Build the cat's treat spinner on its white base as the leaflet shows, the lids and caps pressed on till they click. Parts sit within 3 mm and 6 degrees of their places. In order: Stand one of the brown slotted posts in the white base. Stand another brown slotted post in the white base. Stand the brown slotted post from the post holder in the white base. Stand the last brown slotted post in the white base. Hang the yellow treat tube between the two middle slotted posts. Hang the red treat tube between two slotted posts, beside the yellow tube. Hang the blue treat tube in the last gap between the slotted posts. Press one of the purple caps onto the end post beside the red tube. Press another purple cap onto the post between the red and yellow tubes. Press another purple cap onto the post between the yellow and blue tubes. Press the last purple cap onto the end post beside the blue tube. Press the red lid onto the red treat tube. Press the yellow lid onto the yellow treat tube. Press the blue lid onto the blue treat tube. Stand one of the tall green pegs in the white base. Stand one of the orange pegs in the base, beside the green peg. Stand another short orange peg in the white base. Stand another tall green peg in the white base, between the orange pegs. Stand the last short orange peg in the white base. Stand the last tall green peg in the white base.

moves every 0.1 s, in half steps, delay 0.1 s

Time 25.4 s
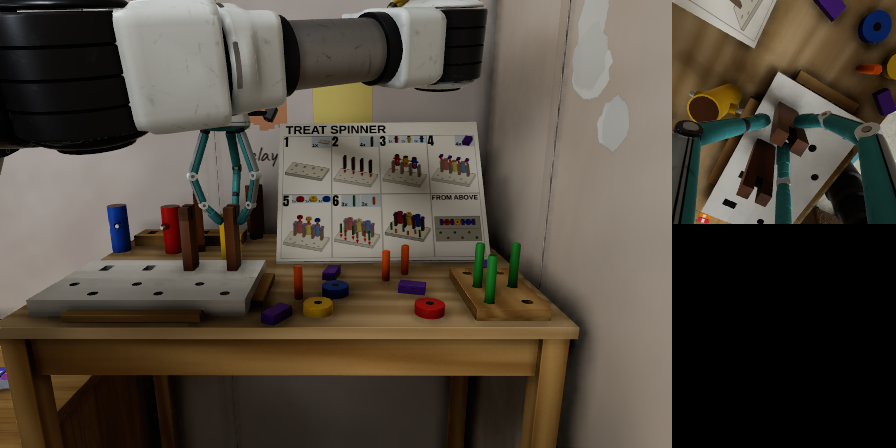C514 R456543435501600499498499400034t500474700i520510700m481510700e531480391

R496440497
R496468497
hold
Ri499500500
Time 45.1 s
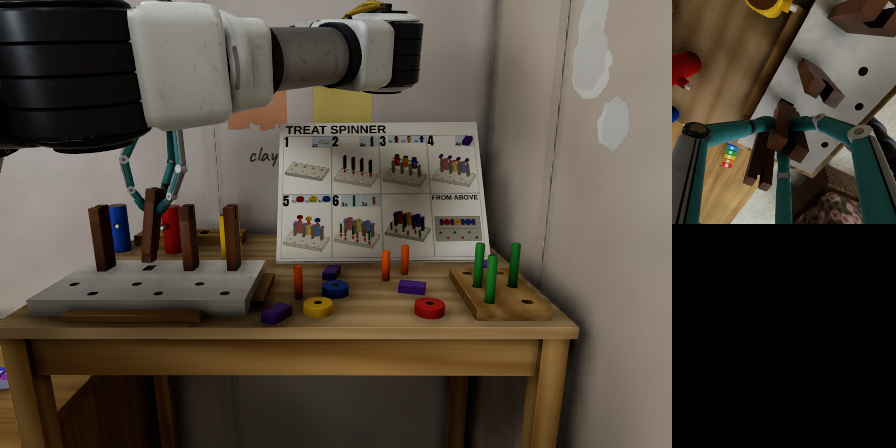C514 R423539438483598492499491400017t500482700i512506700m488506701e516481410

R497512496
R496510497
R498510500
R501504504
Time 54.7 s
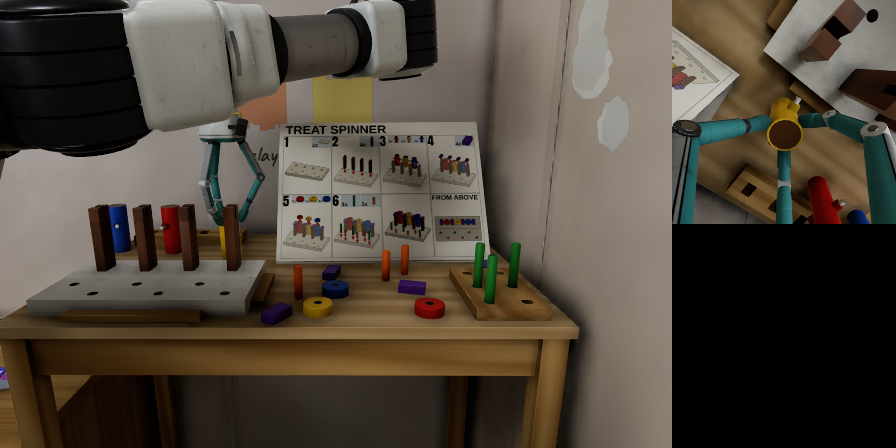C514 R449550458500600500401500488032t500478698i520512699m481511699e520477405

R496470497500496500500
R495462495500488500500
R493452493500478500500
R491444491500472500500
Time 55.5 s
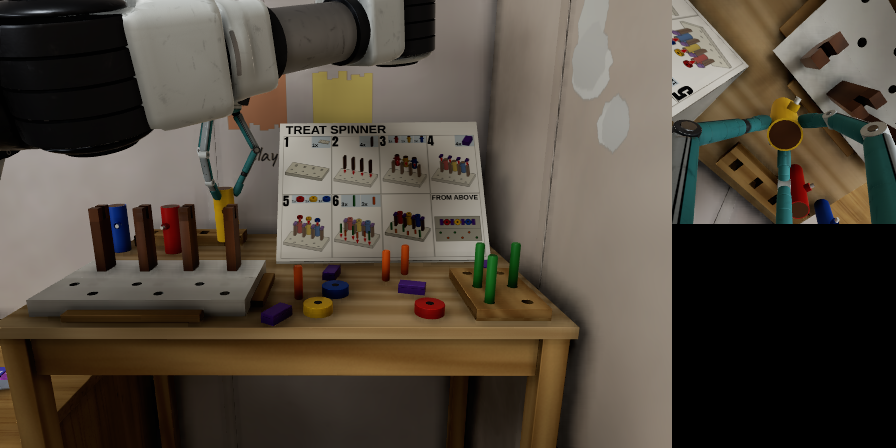C514 R447534456500600500407500462032t500478698i520512699m481511699e518471405

R475432473500456500500
R474432470500456500500t500515496m524488491e490470499
R470434468500456500500
R468436466500456500500
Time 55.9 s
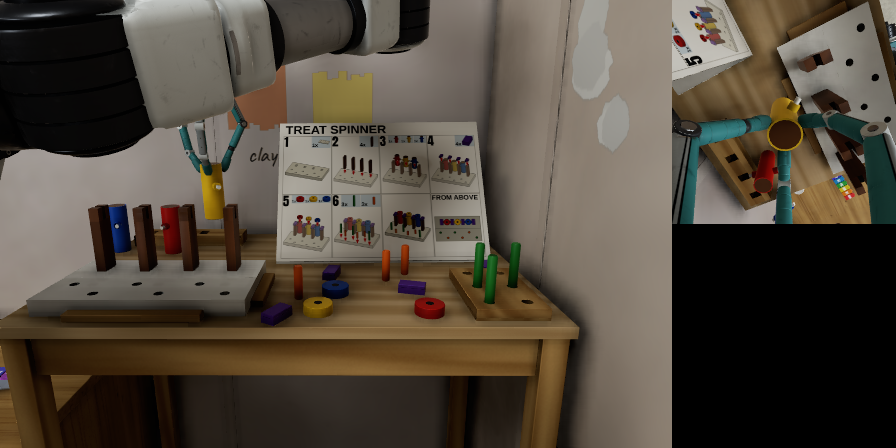C514 R443523452500600500419500442032t500478698i520512699m481511699e517467405

R467442463500456500500
R465446463500456500500
R459452456500456500500
R456464452500456500500
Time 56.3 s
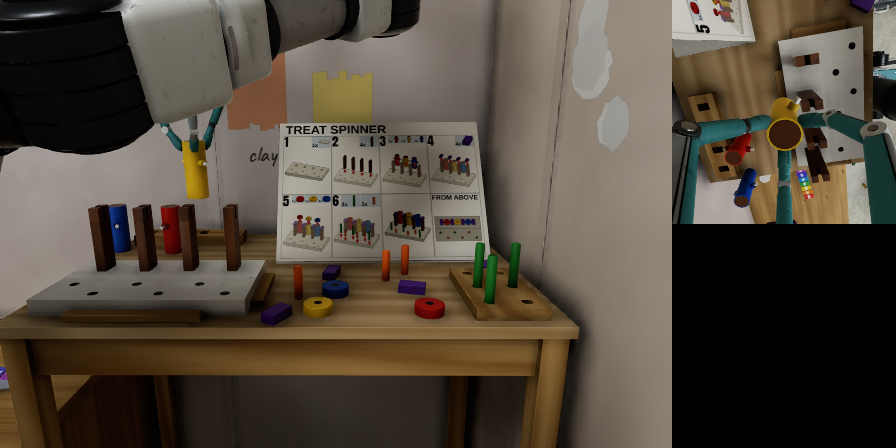C514 R438513446500600500438500422032t500478698i520512699m481511699e514462406

R456492452498456500500
R459520456498456500500
R468546468498458500500
R477560477500458500500
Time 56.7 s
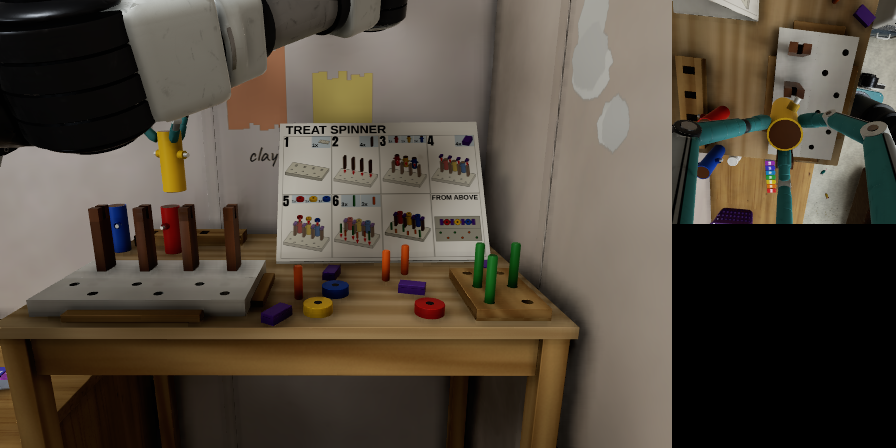C514 R431511438500600500462500408032t500478698i520512699m481511699e511461408

R486566486500458500500
R491566491500458500500
R495556493500468502500
R497544496500478500500i476487491m523488491e514522498
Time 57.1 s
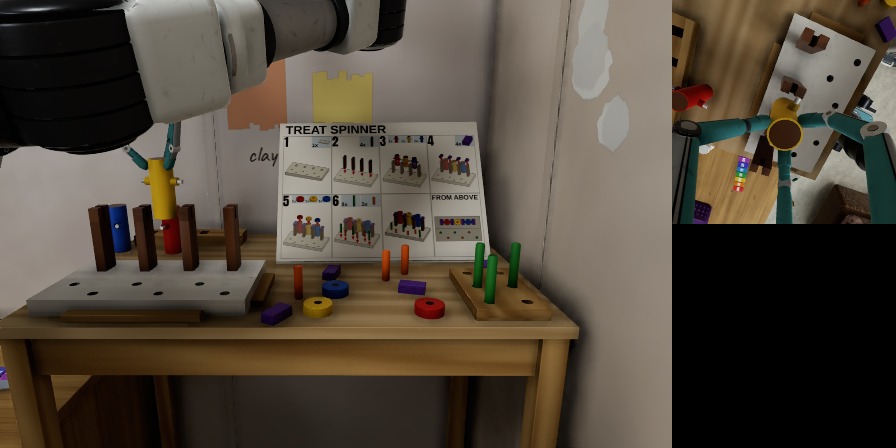C514 R428524435500600500490500400032t500478698i520512699m481511699e511469411

R498524498500488500500
hold
hold
hold
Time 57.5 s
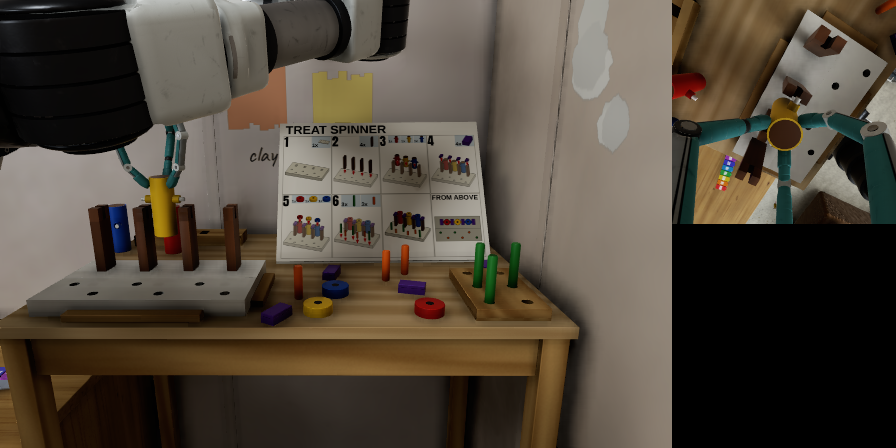C514 R428528434500600499498499400032t500478698i520512699m481511699e511470411

R498498498502500502500
R499500496503494508500
R501502496504490513500
R503506496502492512500
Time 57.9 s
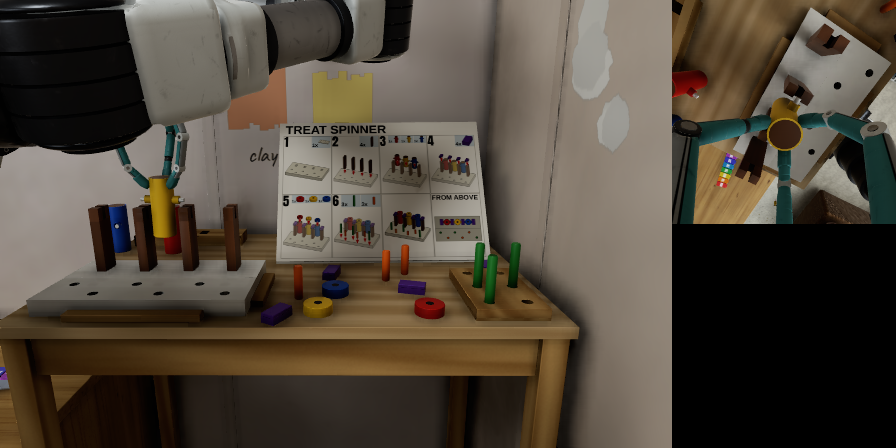C514 R428529434496600501500501400032t500478698i520512699m481511699e514471409

R503506496501496510500
R502506498
R502502498
R498502498501500492500
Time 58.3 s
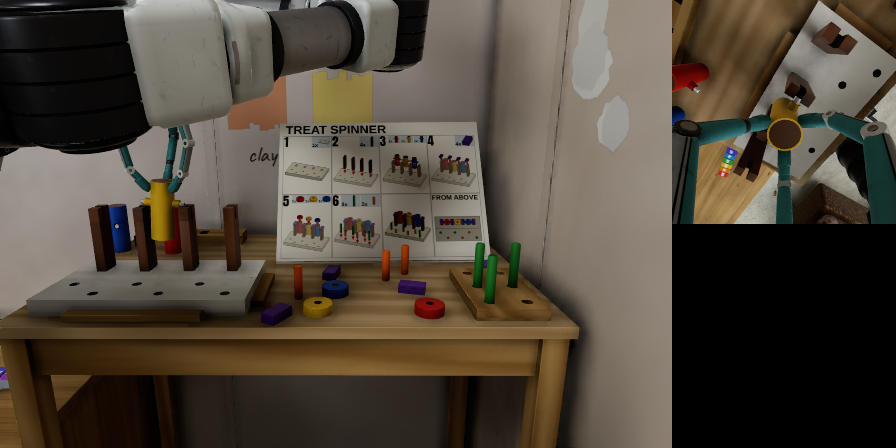C514 R428530434491600501502501400032t500478698i520512699m481511699e517473407

R492504497500500486500
R488506498500500484500
R488508498500500488500
R492510499501500490500
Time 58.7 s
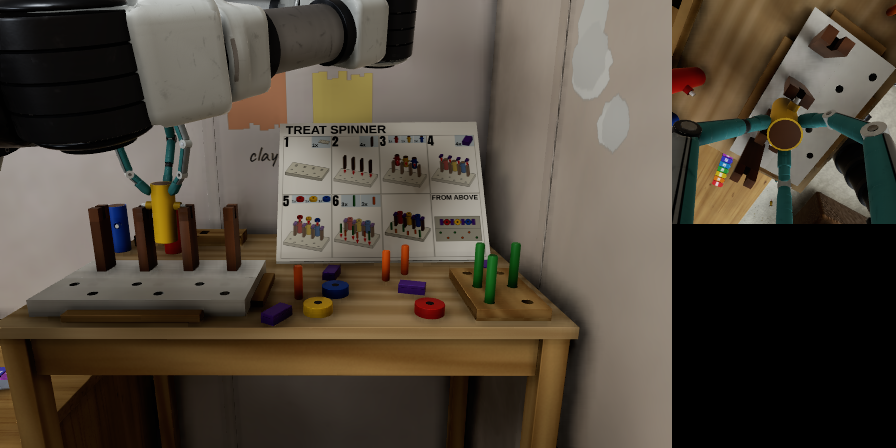C514 R428531434499600501502501400032t500478698i520512699m481511699e512472411

R494510497
R496512497
R496512497
R498512498
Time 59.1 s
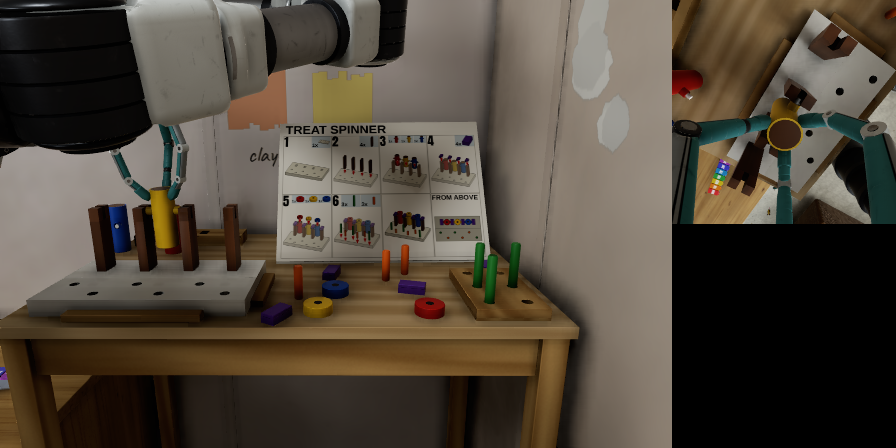C514 R427534434502600501502501400032t500478698i520512699m481511699e511472412

R498510498
R498510498i475487490
R496510497
hold
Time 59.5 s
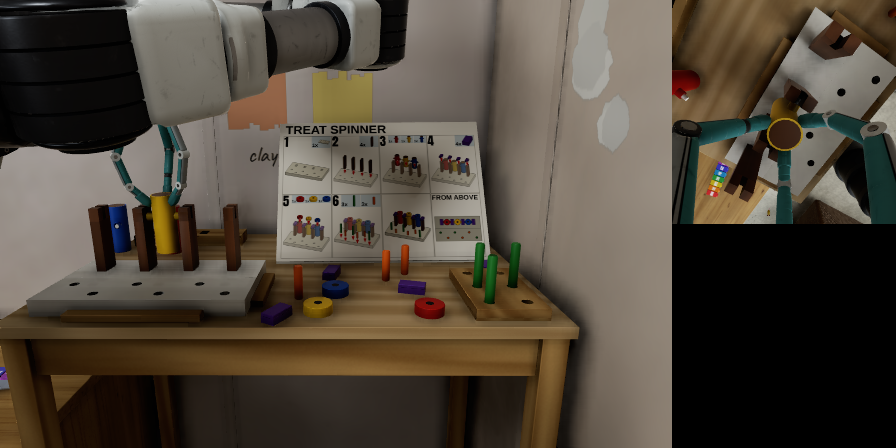C514 R427536434502600501502501400032t500478698i520512699m481511699e511473412

hold
R498500498t500513497i479489492m520490493
R498496498t500505499i491495498m509496498
Rt500499500i501500500m499500500
R496494499i501501500m499501500
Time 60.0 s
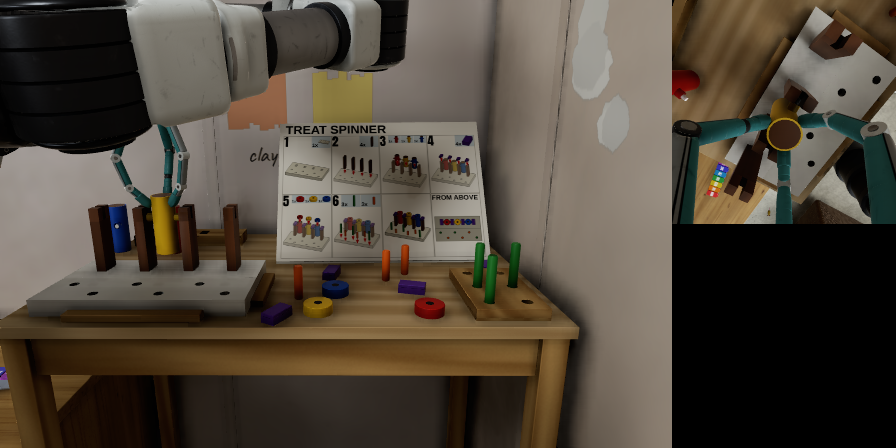C514 R427536434502600501502501400033t500477698i520512699m481511699e511473412

R496492499t500499500i501501500m499501500
R496488497t500498500i501501500m499501500
R498478498t500495500i504502500m496502500
R498468498t500493500i506503500m494504500
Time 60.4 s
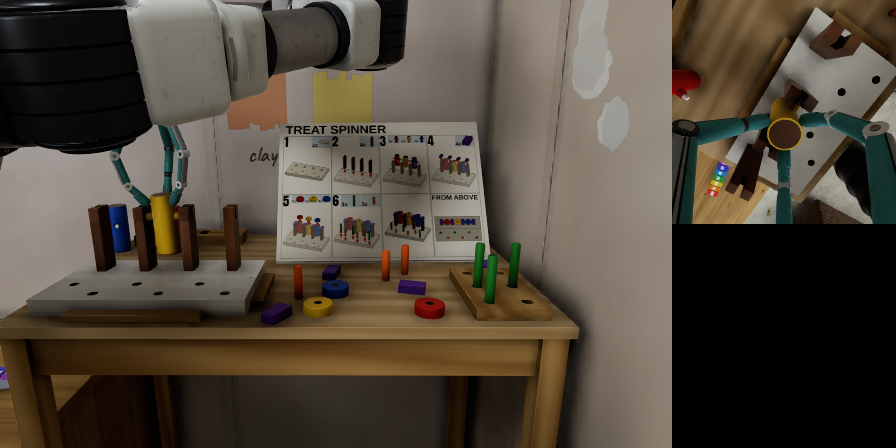C514 R427535434502600501502501400038t500475698i522513699m479512699e511472412

R498462498t500495501m494503500
R496462497t500497501
R496474497
hold
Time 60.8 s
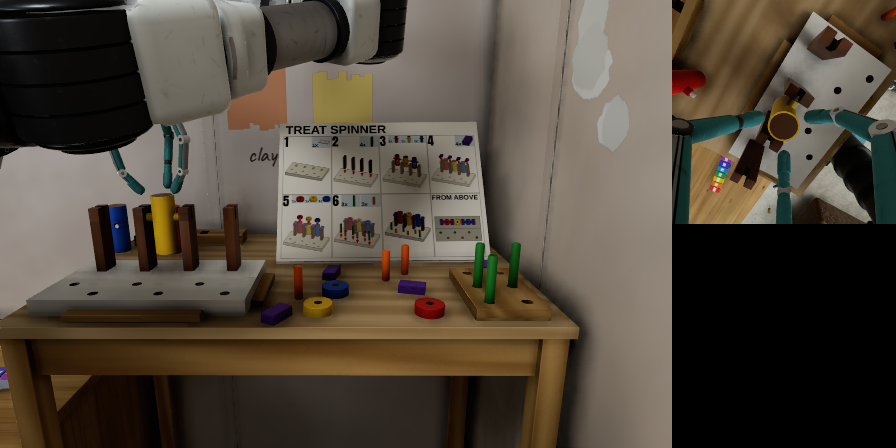C514 R427529434502600501502501400051t500469699i528516699m473516699e511470412

R498496498
hold
hold
R492488511500488500500
R489482525498474500500
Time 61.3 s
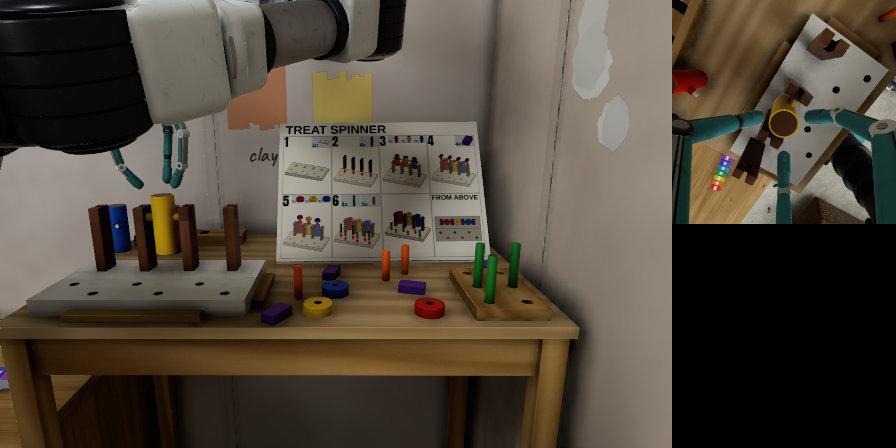C514 R427528434502600501503501400052t500468699i528516699m472516699e510469412

R485482540498464500500
R482492548498458500500
R481500554500456500500
R481504556500454500500
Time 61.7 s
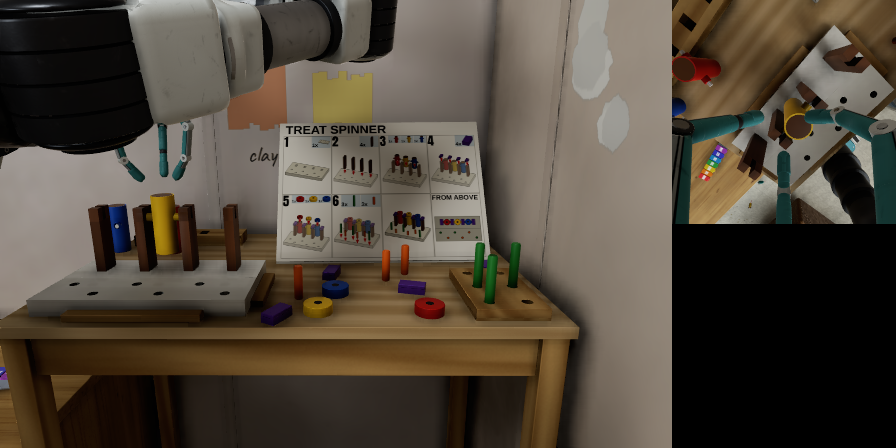C514 R425526442502600500525500403052t500468699i528516699m472516699e506470416

R480506558500454500500
R479508556500454500500e475506519
R479510556502454500500
R481512556502456500500
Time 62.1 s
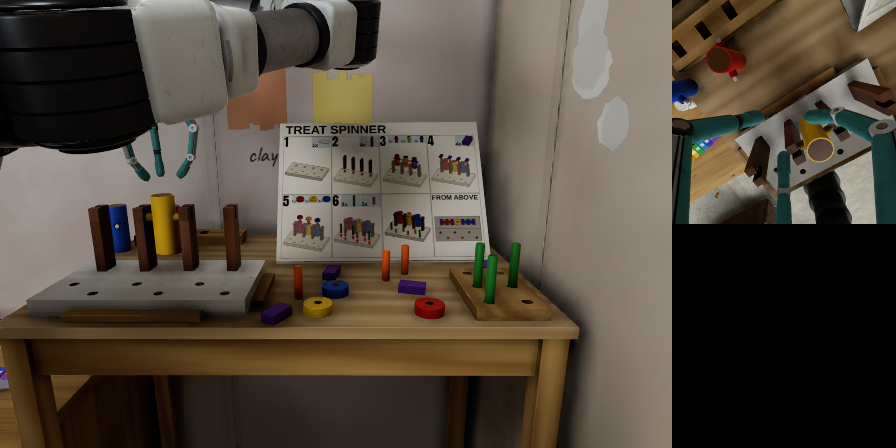C514 R422527452501600500551499414052t500468699i528516699m472516699e500471420

R481514554502456500500
R481516554500456500500
R481516554500454502500
R481518554500454502500
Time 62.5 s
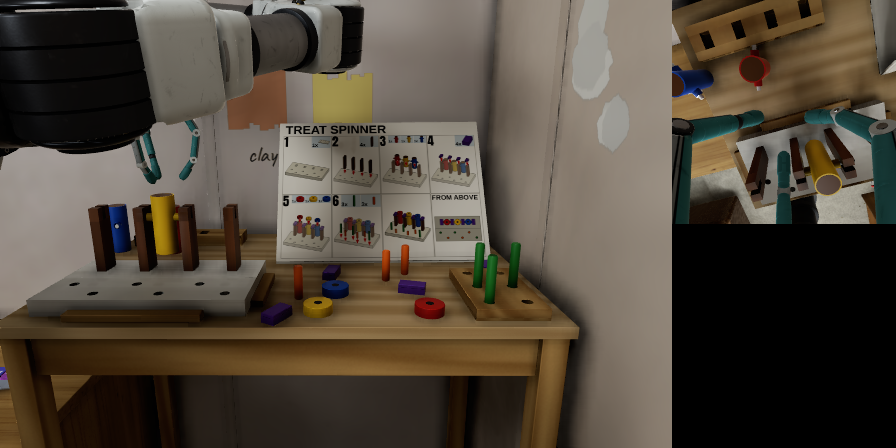C514 R419530463501600500573499432052t500468699i528516699m472516699e495474424

R481520552502454500500
R481522552502454500500
R481526550502454500500
R484528546500456500500
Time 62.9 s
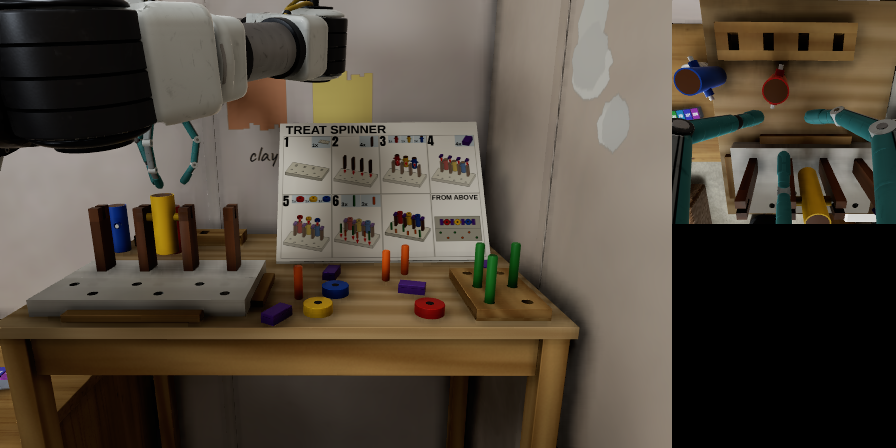C514 R416534471501600500588499452052t500468699i528516699m472516699e491476427

R488532533500464500500
R489532521502472500500
R495522509
hold
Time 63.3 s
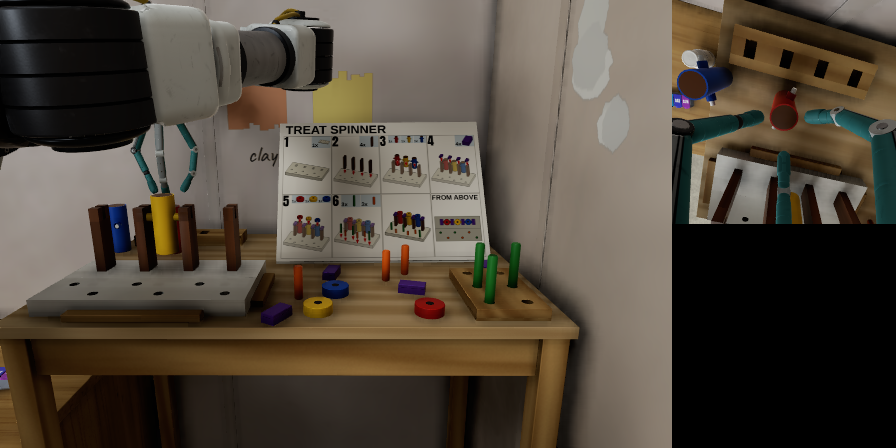C514 R414540479500600500597500475052t500468699i528516699m472516699e486480429

hold
R498498498500500500500
hold
hold
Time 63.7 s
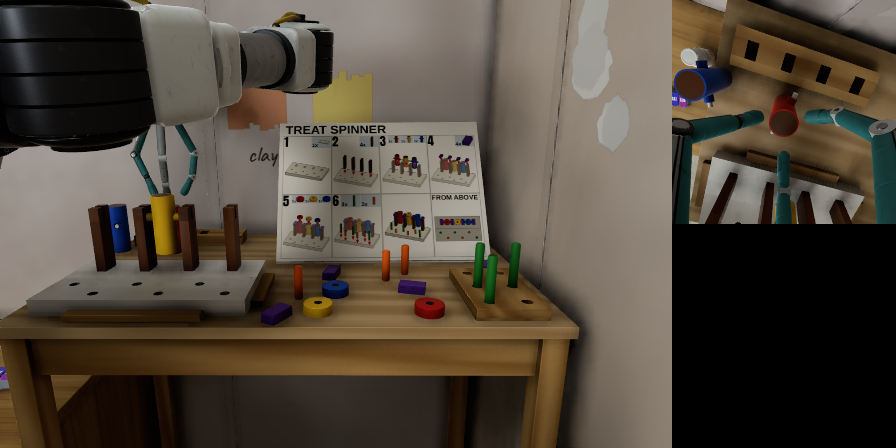C514 R414541479500600500597500477052t500468699i528516699m472516699e486480429

R496512497
R496528497
R498540498
R500538498
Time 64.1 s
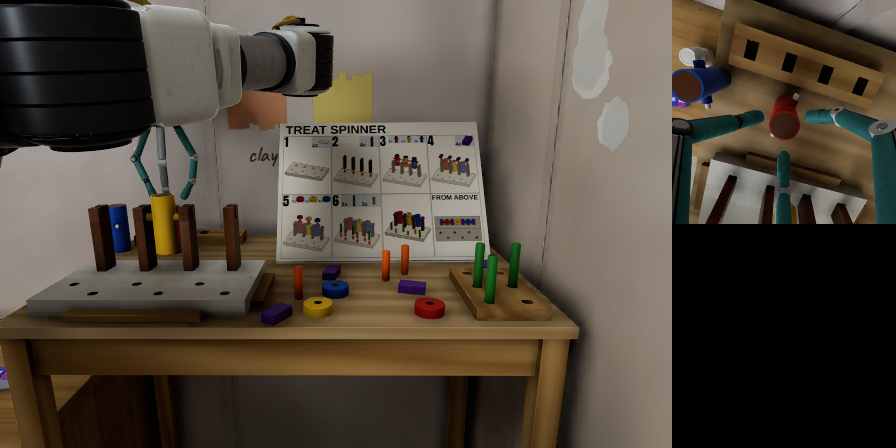C514 R413545479500600500597500477052t500468699i528516699m472516699e487482429

R498528498
R496518497
R496508497
R498502498500498500500
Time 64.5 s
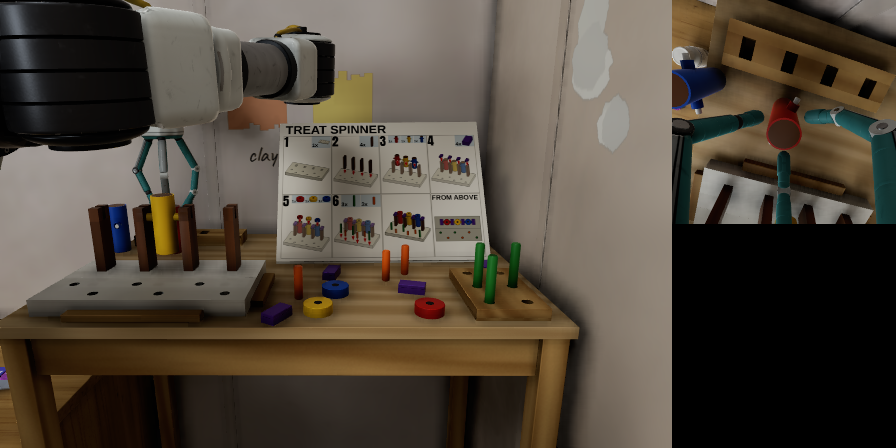C514 R413549479500600500597500477052t500468699i528516699m472516699e487484429

hold
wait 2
Rt500503500i498499500m502499500
Rt500508500i493496500m507496500
Rt500501500i499499500m501500500
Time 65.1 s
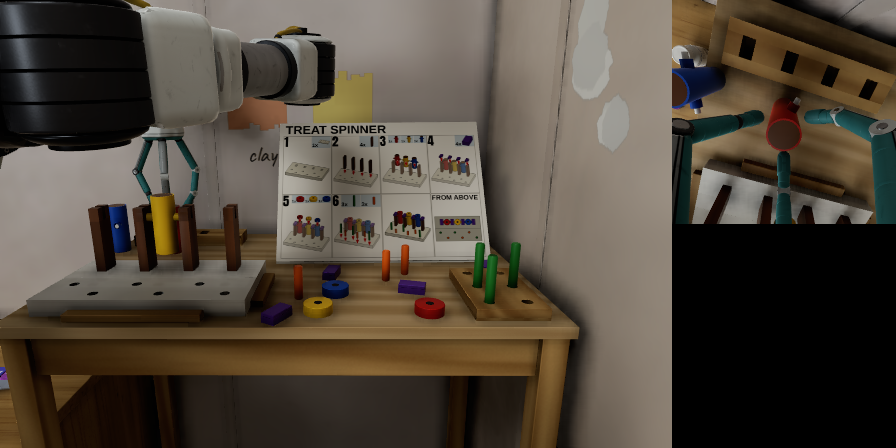C514 R414550479500600500597500478049t500470699i527516699m473515699e487485429

Rt500506498i492495498m508496498
Rt500502500i499499500m501499500
Rt500504501i497498501m503498501
Rt500499501i501500501m499500501
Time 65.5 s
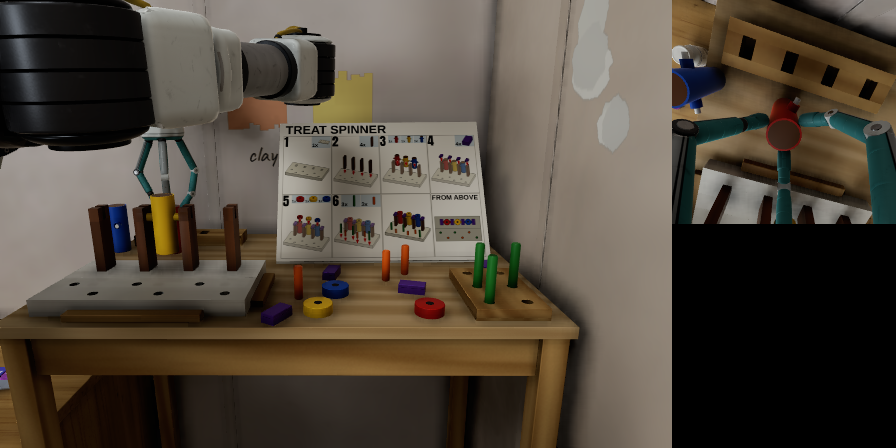C514 R414550479500600500597500477037t500475699i522512699m478513699e487485429

Rt500508498i489494497m511494497
Rt500516495i480488493m520488493
Rt500520494i475486491m525486491
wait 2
R498490498
R498480498500502500500
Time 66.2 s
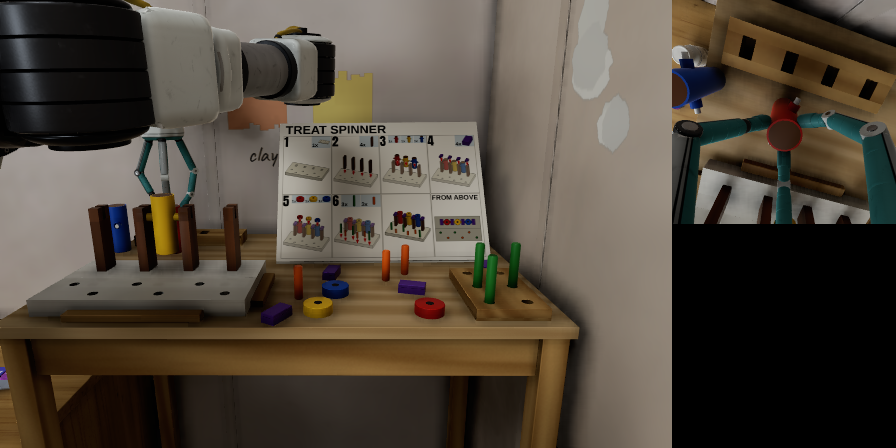C514 R414550479500600500597500477032t500478699i520511699m480511699e487484429

R497468494500508500500
R495462489500514500500
R495456479500524500500
R496452471500532500500
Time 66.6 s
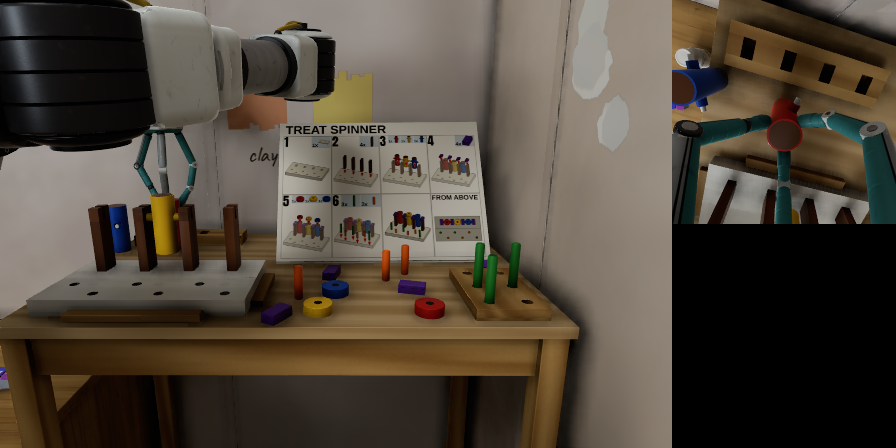C514 R413544478500600500596500472032t500478699i520511699m480511699e487482429

R495446461500538500500
R494444453500542500500
R491444448500544500500
R493446447500546500500
